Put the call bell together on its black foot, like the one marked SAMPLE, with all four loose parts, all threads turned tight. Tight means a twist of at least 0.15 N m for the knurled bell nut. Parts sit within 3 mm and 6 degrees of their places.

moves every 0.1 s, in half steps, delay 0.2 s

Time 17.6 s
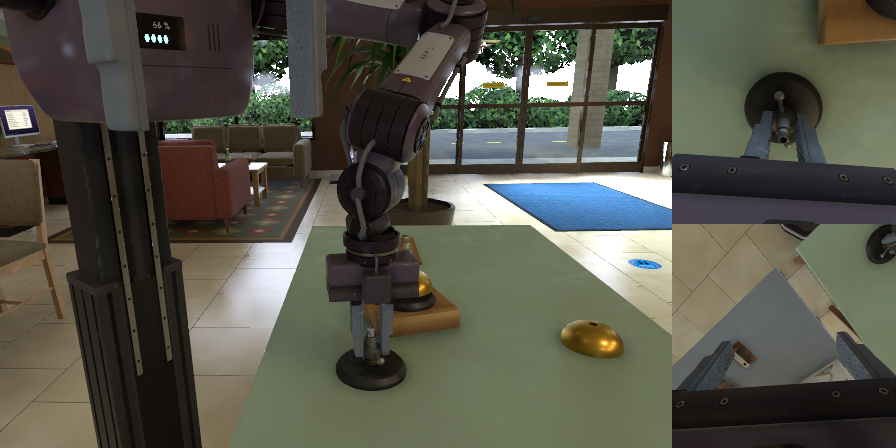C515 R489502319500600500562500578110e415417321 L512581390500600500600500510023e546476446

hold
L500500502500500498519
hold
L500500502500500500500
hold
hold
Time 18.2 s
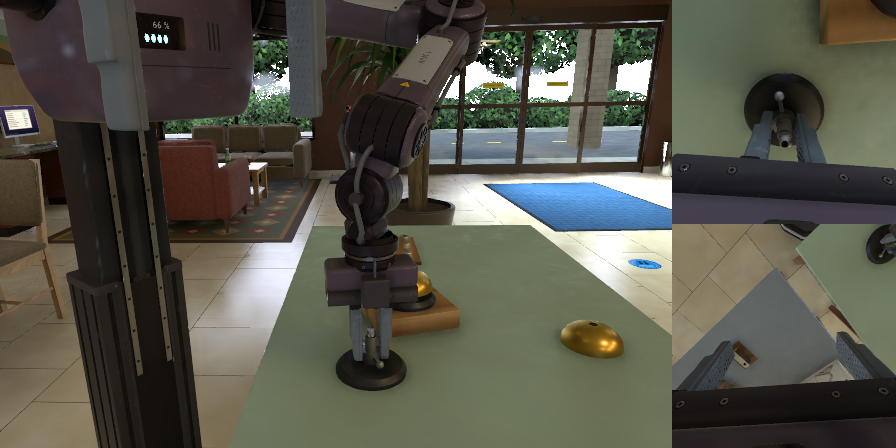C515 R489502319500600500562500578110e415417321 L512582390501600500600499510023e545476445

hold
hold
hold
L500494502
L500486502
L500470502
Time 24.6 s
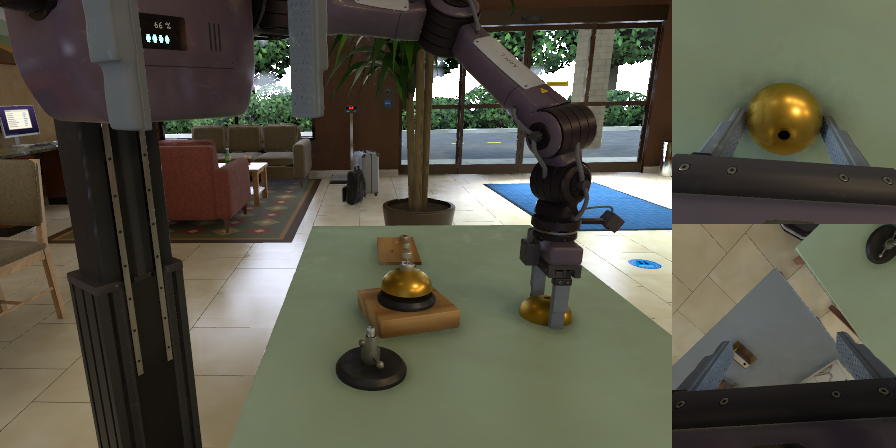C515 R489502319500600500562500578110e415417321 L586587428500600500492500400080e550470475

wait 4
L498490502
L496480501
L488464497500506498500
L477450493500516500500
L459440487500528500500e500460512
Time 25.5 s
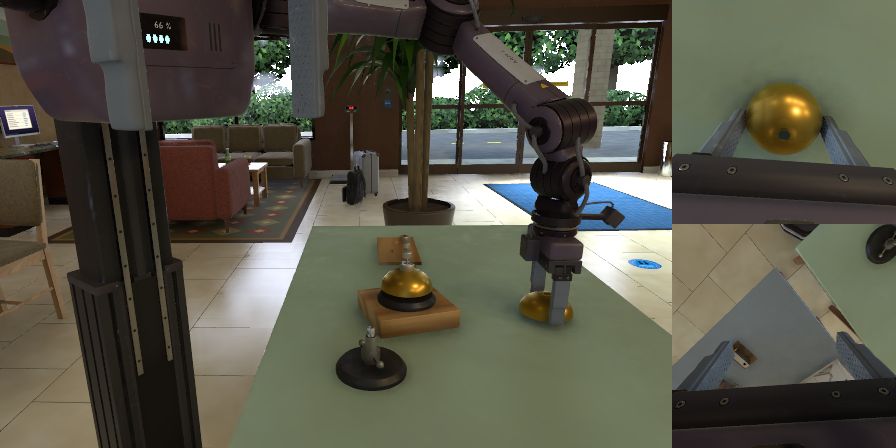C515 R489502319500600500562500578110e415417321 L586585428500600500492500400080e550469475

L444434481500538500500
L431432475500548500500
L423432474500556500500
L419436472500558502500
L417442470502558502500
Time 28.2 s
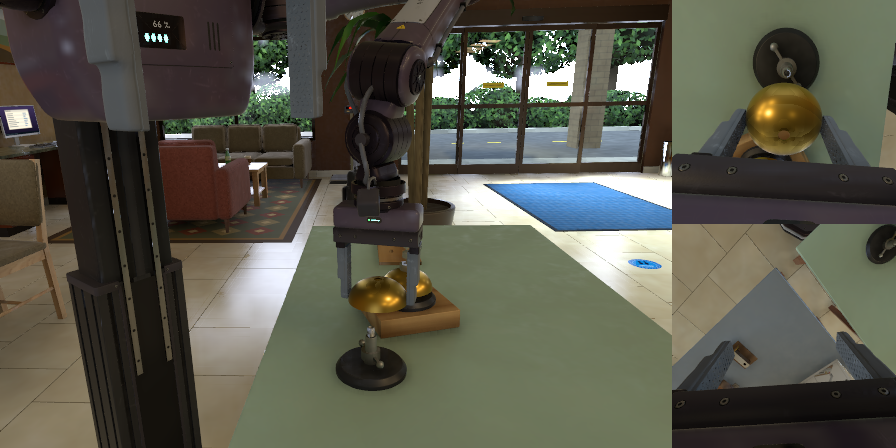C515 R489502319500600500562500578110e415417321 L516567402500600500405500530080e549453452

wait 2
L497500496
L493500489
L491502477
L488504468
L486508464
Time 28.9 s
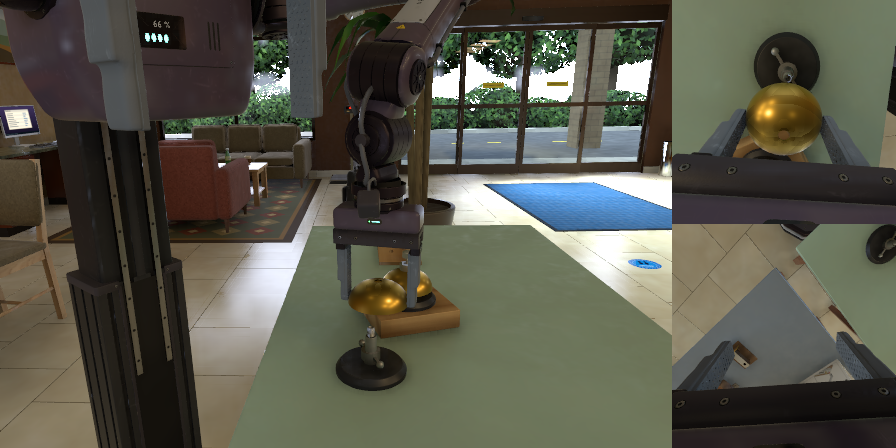C515 R489502319500600500562500578110e415417321 L515567400500600500404500530080e548454450

L486514466
L491522475498502500500
L494528487
L496528498
L500528502
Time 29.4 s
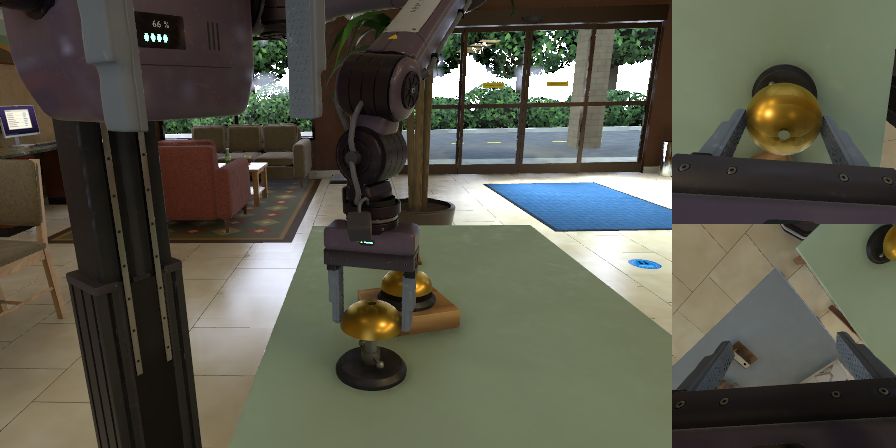C515 R489502319500600500562500578110e415417321 L513572391500600500405500530080e546457441

L500522502
L500518502
L500514502
L500512502
L498510502
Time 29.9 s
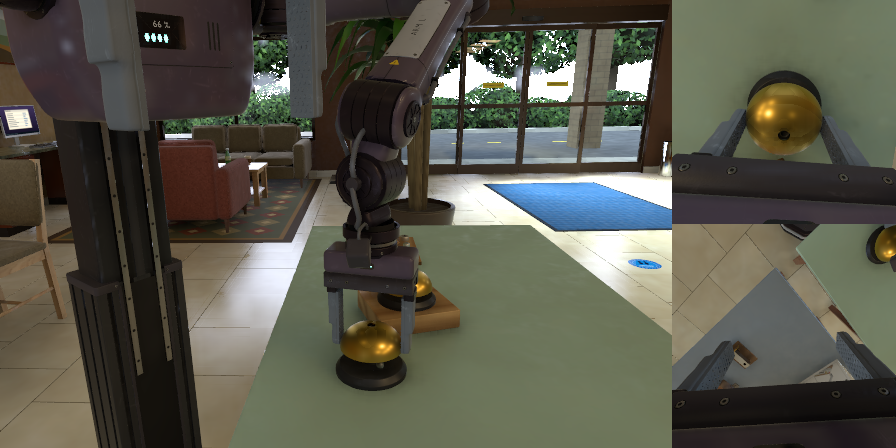C515 R489502319500600500562500578110e415417321 L512578390500600500405500530080e545462439

L498510502e500518502
L500506502e501520506
L500502504e501516506
hold
hold
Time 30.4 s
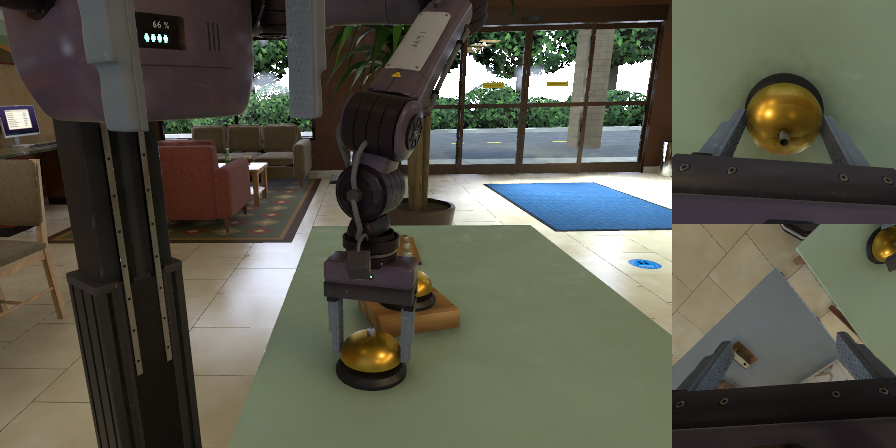C515 R489502319500600500562500578110e415417321 L512581390500600500405500530080e545466440

hold
L500500502500500500518
hold
hold
hold
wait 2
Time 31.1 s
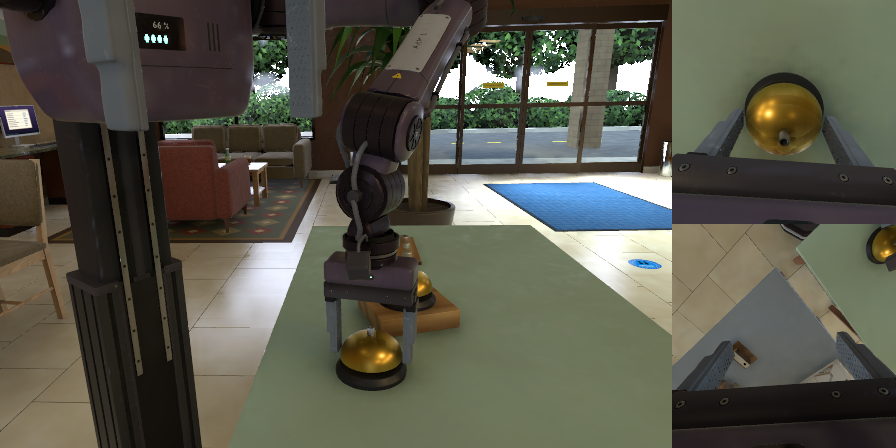C515 R489502319500600500562500578110e415417321 L512581390500600500405500530092e545467440

R499502506500494498500 L500494502
R499508512500484496500 L500484502
R497520522501466492500 L500470502
R500534532504444486500 L498454504500498500500
R501546542502424480500e473542470 L499440512500494500500
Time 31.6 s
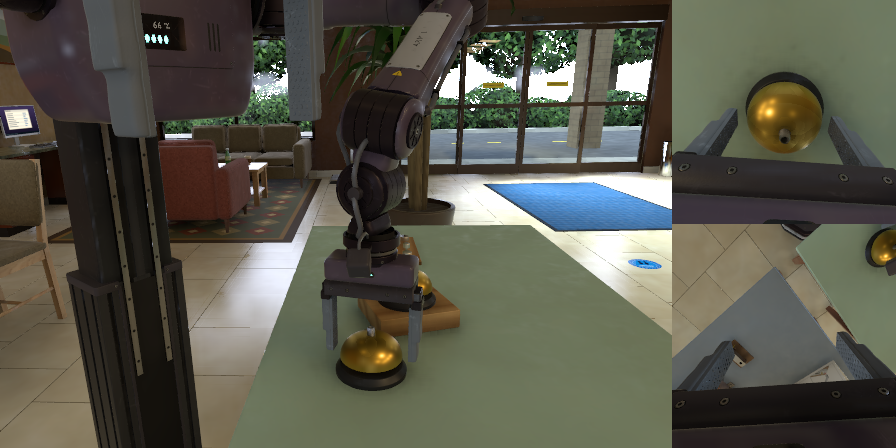C515 R489503320501600501557499582110e414417320 L513580390500600500405500530098e545466440

R500554550499412476500e468562462 L503428523500490500500
R501558555494406471500e468564466 L509428539500482500500
R503560555490404468500e469560474 L511434560502470500500
R503558555486404468500 L515446576502462500500
R503558557482404468500e476556481 L519460589500456500500
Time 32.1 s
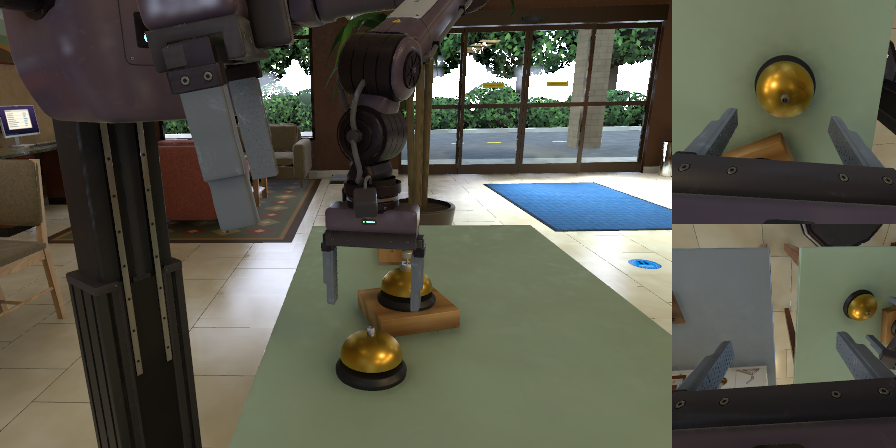C515 R489515330516598507497494600110e405429313 L513565394500600499403500524098e548456449

R503556557478408465500e478556483 L522476599500452500500
R501558555474410463500e477560487 L521490603500448500500
R501558555469410460500e477568489 L521496603500448500500
R500556552465412459500e483562494 L521498605502448500500
R500556552463416459500 L521500605502448500500
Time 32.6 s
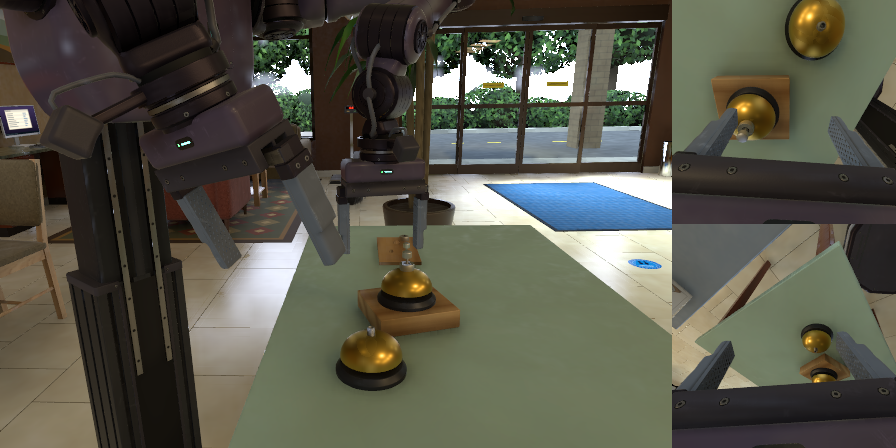C515 R490533346539591516418527550110e398445308 L519554419500600499402500479098e550452478

R500556552461420459500 L519500603502448500500
R500554550457422456500 L520500599500448500460
R500554548453426456500e514538498 L518506599500450500460e449520568
R500554548451430456500e529536496 L518510599500450500460e390546603
R500556546447432453500e536546499 L523514606498444500500e370534607
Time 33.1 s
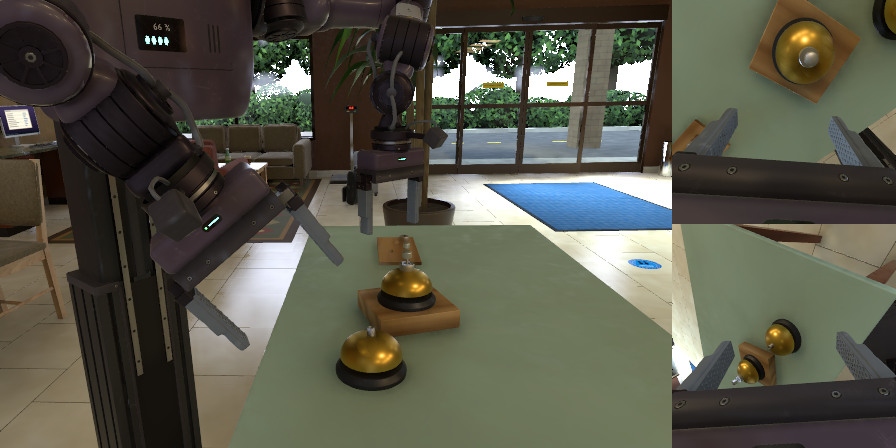C515 R491547359556580522424560474110e395459307 L524554445500600500421500438098e534460516

R500556550446434451500e544554501 L520520617500444500460e377500583
R498554550444438451500 L525522622502442498460e386478560
R498552548442442450500e533578514 L523524610502448498500e408488541
R499548544443448455500e501592522 L520526597502450498500
R497542538451458460500e485584524 L520526597502448498500
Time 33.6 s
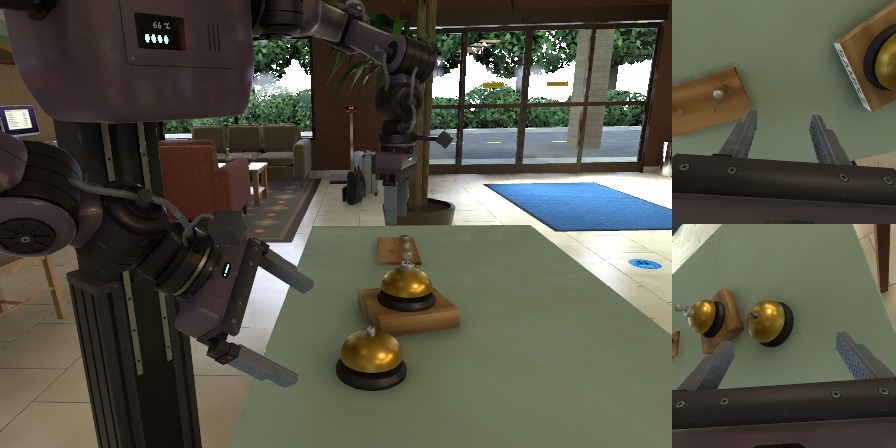C515 R492564374572563528496545411110e406472307 L530558475499600499463499407049e504463539

R497530526464472469500e483562522 L518524597500448500500
R498516516478484481500e488538515 L518524599500448500500
R499506508491492491500e495516507 L518526601500450498500
L518526597500450498500
L517530587500454500500
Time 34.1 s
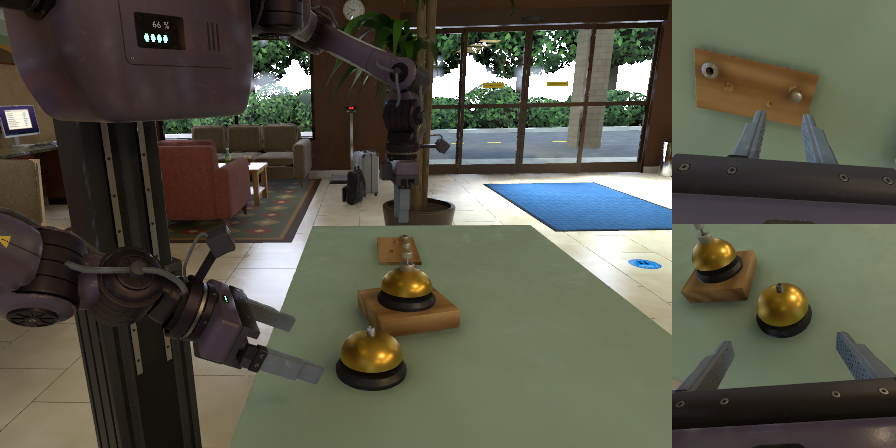C515 R491574382580551531535502406110e404491312 L537565502500600500512500401038e486462544

R498500500500500500500 L515534574500462500500
L509534554502472500500
L504532533502484498500e506516499
L502524514500492498500
L498516504
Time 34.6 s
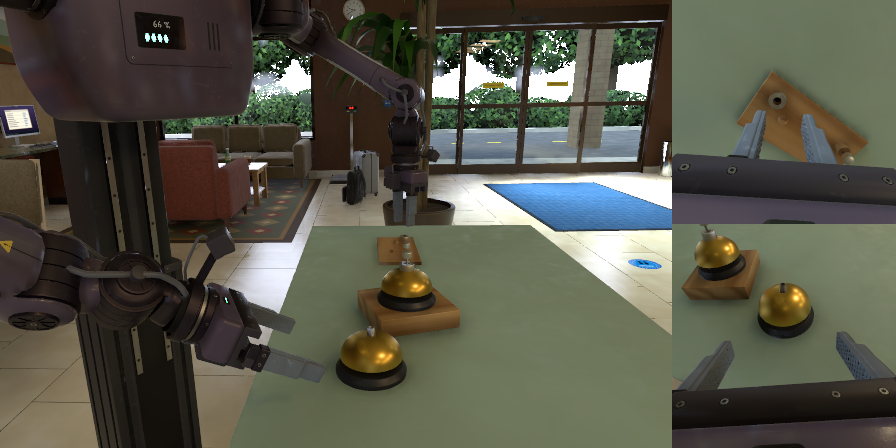C515 R492574383581550532536500407110e403491312 L541574524499600500548500412038e483463544

hold
hold
hold
hold
hold
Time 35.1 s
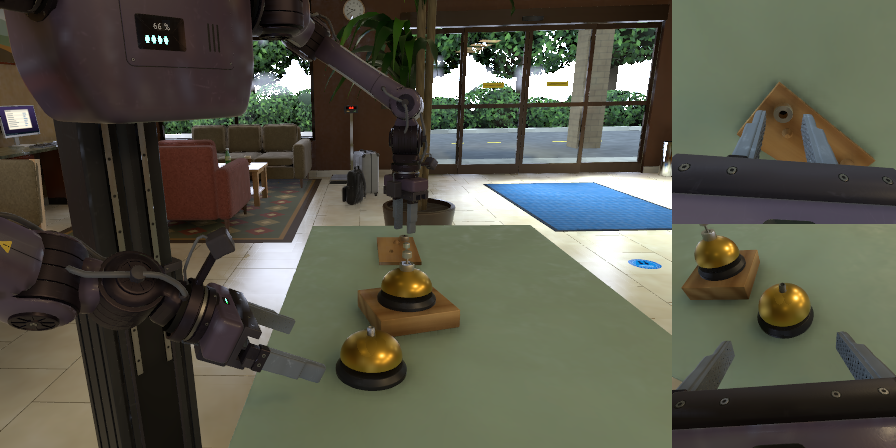C515 R492574383581550532536500407110e403491312 L542579526500600500553500415038e484465544

R496498500 L496500500
L494500497
L496498498
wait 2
L498502502500500500497
L498508502
L500512500
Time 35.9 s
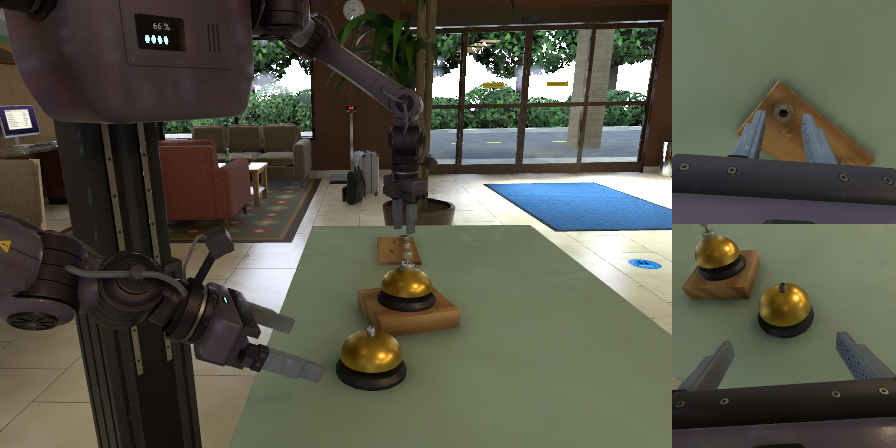C515 R491574383581550532536500407110e403491312 L541579526500600500552500415038e484465544

L500514502
L498516502
L498514500
L498508500
L498502500
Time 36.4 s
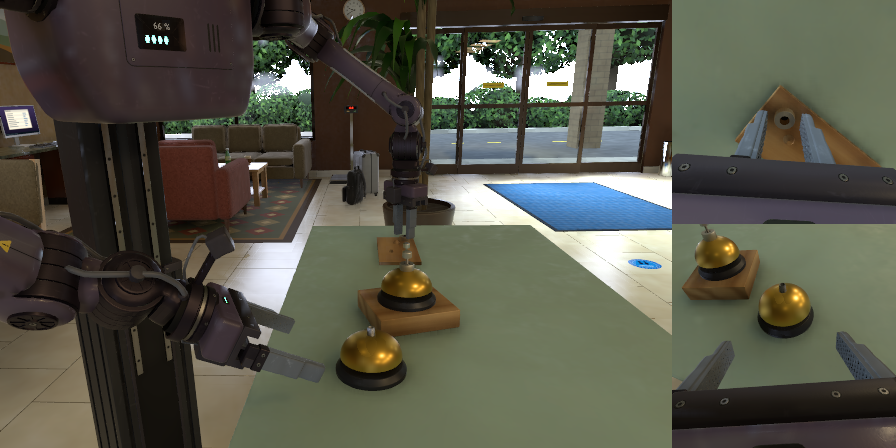C515 R491574383581550532536500407110e403491312 L542583527500600500552500415035e487466543

hold
hold
L498498498500500500465
hold
L498500500
hold
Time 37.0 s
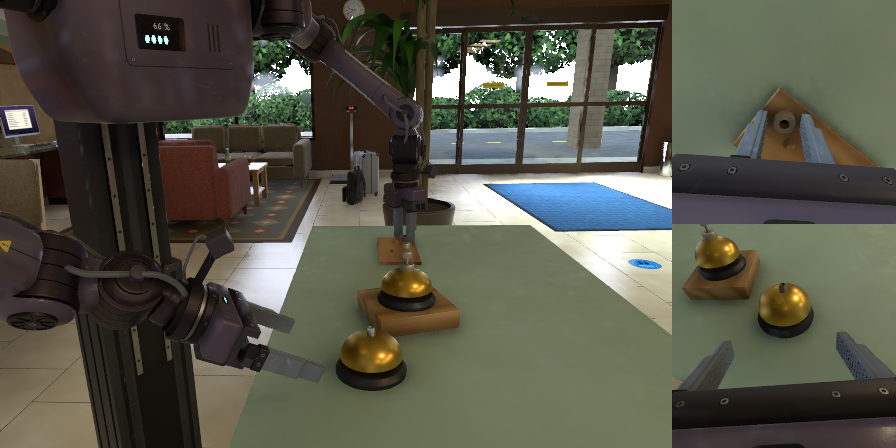C515 R491574383581550532536500407110e403491312 L542584527500600500553500415035e488466543

hold
hold
hold
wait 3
R504502502 L496490500
R515508508500500498500e505518509 L496480500
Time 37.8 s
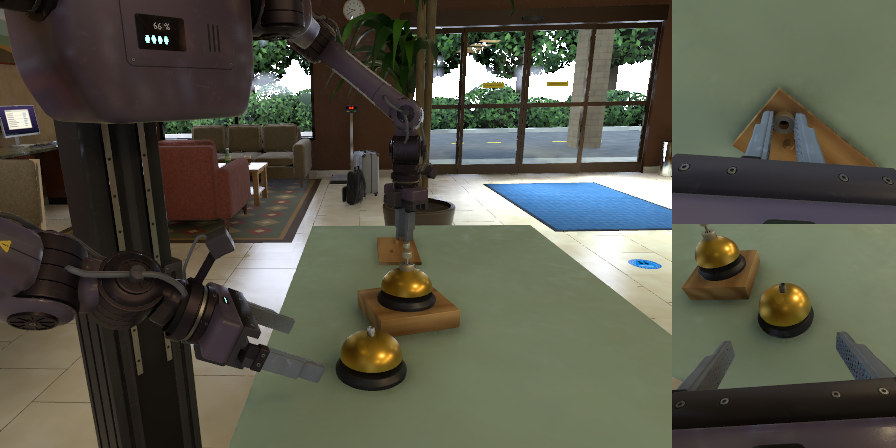C515 R491574383581550532536500407110e403491312 L542585527500600500552500415022e488466543

R531514512500500496500e512532516 L497468496e484496502
R540522515503500494500 L496460487502496500500e479496503
R552524521503500492500 L492456469500488500500
R556526521503500490500 L486458450500480500500
R550524518503500492500 L481464429500472500500
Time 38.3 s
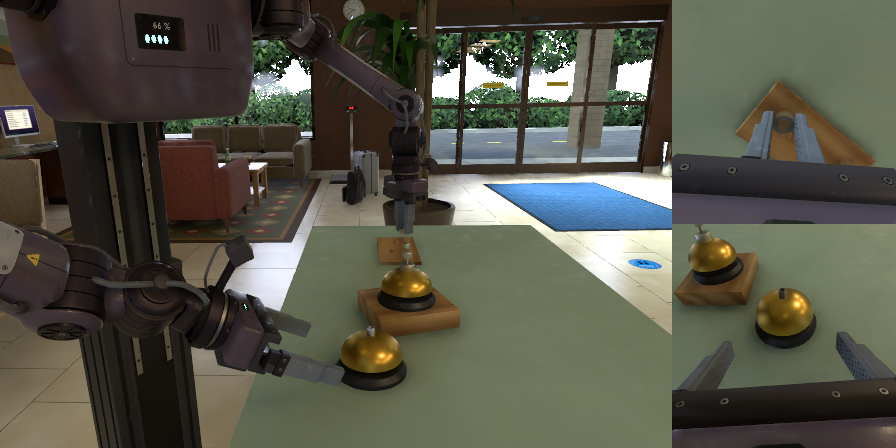C515 R498577385582548532536500407110e407497315 L542578525500600500553500415022e484465544

R538518515503500494500 L479470413500466500500e504514499
R525512511 L477472406500464500500e514518498
R515508506500500498500 L476474404500464500500
R508506503 L478474404500464500500e555492493
R502504502 L478474404500462500500e574480487
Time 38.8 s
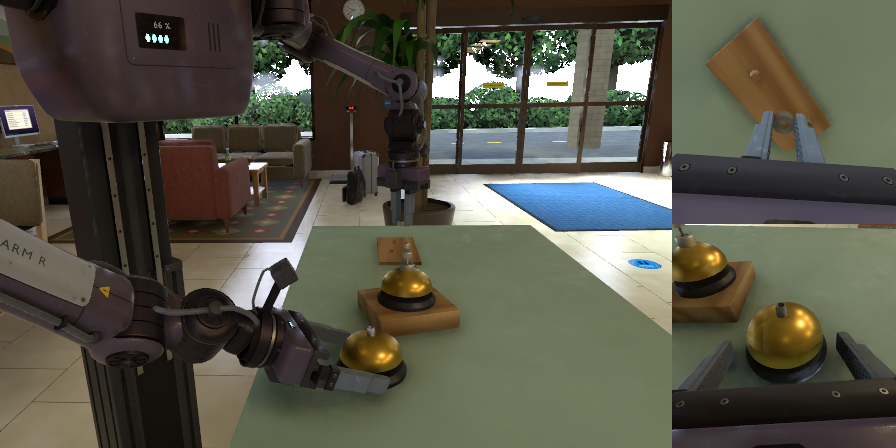C515 R511583390585542533537500407110e417506322 L537569505500600500574500433022e483467544

R500500502 L476476402498462502500e583480482
L476476402498462502500e586494474
R498498500500500498500 L476474402500462500500e591508465
L476474404500462500500e599506450
L478474404500462500500
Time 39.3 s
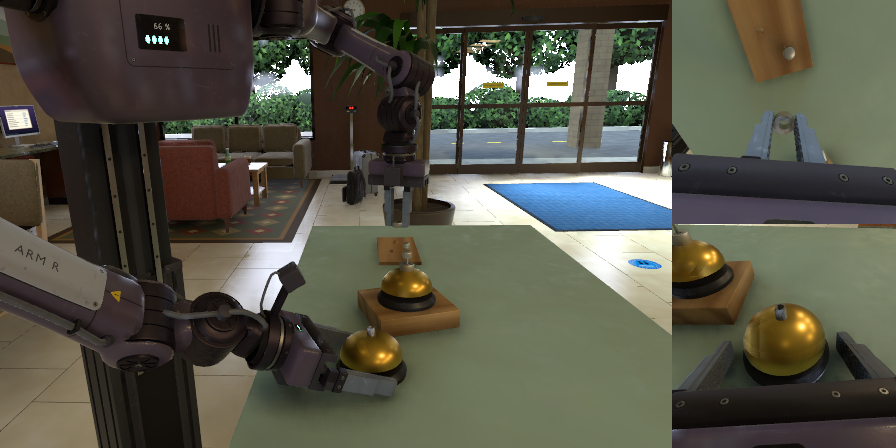C515 R513584391585541533537500407110e418507323 L531562478500600500593500463022e502464539

L476474404500462502500
L476476402498462500500
L476480402498460500500
L476486402500460500500
L476492402500462502500
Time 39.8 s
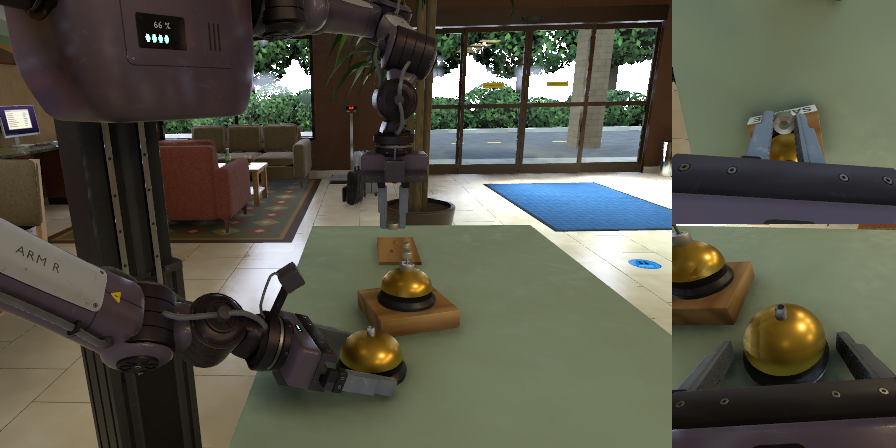C515 R513584391585541533537500407110e418507323 L526556452500600500600500498022e531462520

L476496400498462500500e554488374
L476500400498460500500e540494374
L474506402500460500500e528500376
L474512404500462500500e515510381
L476516402498462500500e506518390
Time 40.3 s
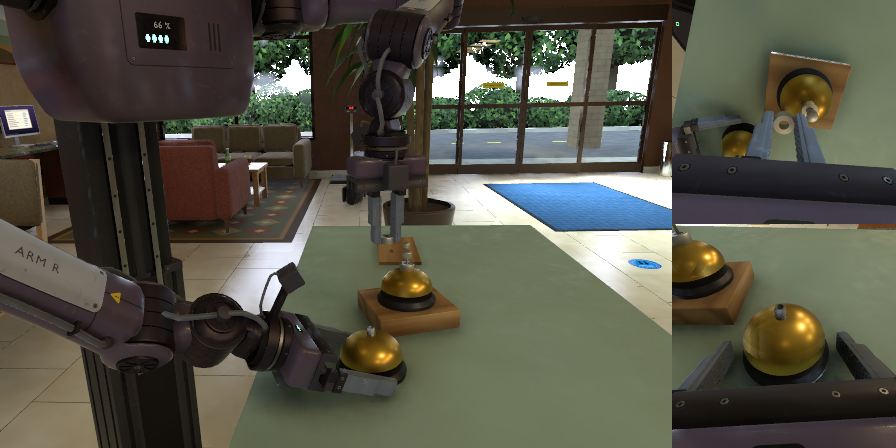C515 R513584391585541533537500407110e418507323 L520554424500600500594500535022e549458486

L477518406498464500500e495520399
L480516415498468500500e491518414
L483514429498472500500e487520430
L486510450500480500500e488512448
L492506471500488500500
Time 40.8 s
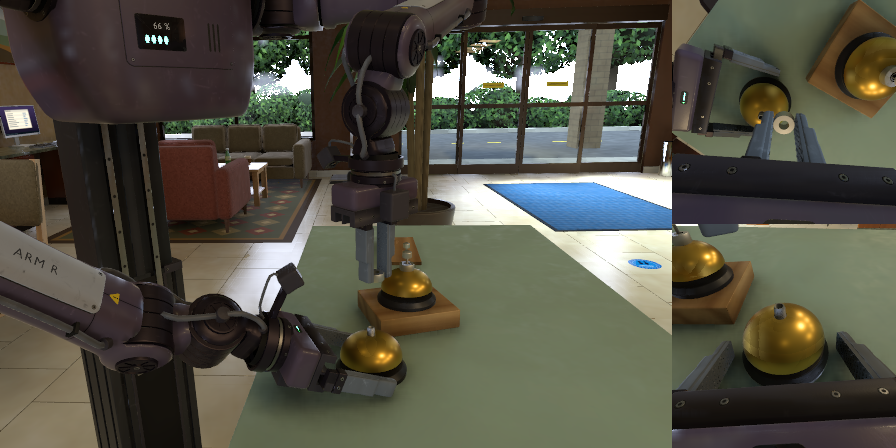C515 R512584390585541533537500407110e418507323 L514559398500600500576500565022e550462456

L496502487498494500500
hold
hold
R498498502500500500460
R498500500500500500460 L500498502
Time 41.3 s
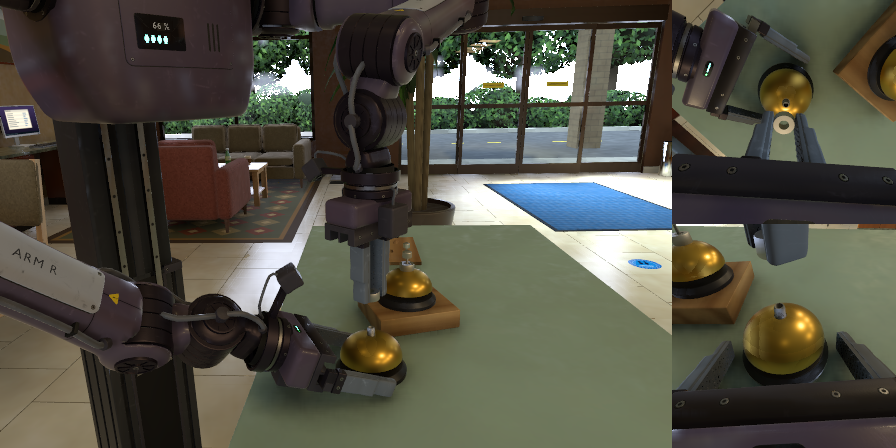C515 R512584390585541533537500407110e418507323 L512561390500600500569500573022e548464448

R498500500500500500460
hold
hold
R500498502500500500460
R500498502500500500490
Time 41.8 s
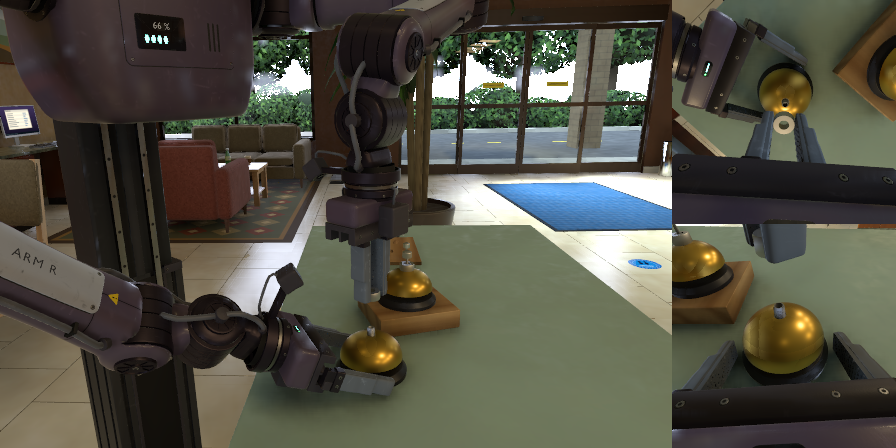C515 R512584390585541533537500407096e418507323 L512561390500600500569500573022e548464448

R500498502500500500490
R500498502500500500490
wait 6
R500498504 L500500504
R501498504 L501500504
hold
hold
hold
